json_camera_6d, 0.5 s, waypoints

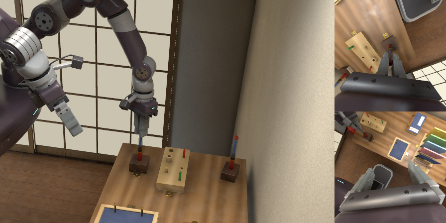R -240 19 1060, 32 71 63, 47 46 -75, 94. L -86 65 1417, -7 87 48, -68 -40 61, 14. Base. Camera 898, 7 -87 -49
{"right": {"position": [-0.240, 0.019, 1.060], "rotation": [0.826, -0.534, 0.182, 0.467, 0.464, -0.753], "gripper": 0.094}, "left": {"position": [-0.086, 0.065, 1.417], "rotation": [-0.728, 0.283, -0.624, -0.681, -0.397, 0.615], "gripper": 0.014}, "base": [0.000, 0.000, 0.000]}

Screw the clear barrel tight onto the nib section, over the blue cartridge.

{"right": {"position": [-0.240, 0.019, 1.060], "rotation": [0.826, -0.533, 0.183, 0.467, 0.464, -0.753], "gripper": 0.094}, "left": {"position": [-0.086, 0.066, 1.418], "rotation": [-0.896, -0.270, 0.352, 0.438, -0.409, 0.801], "gripper": 0.010}, "base": [0.000, 0.000, 0.000]}
